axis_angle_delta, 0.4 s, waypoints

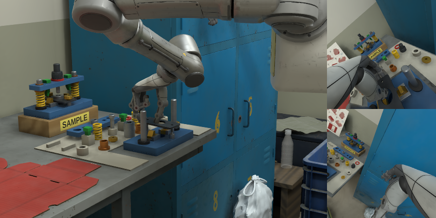R 288 -456 312, -10 12 -99, 94 -31 -14, 104, tips 9 -10 133, 25 112 135, 7 113 135, -11 113 131. L 467 -110 63, 6 -2 -100, -94 34 -7, 30, tips 15 -27 134, 25 -73 135, 7 -74 135, -11 -47 60. Camera 89 1317 466, 22 -94 -25, -97 -23 -1

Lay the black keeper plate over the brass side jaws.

right position: 0.0 0.0 0.0
left position: 0.0 0.0 -0.1; rotation: -0.36 0.92 -0.11 0.1; gripper: 1.6; thumb: 0.1 -2.7 -0.9; index: -0.1 1.3 -0.4; middle: 0.0 1.3 -0.5; ring: 0.0 0.0 0.0
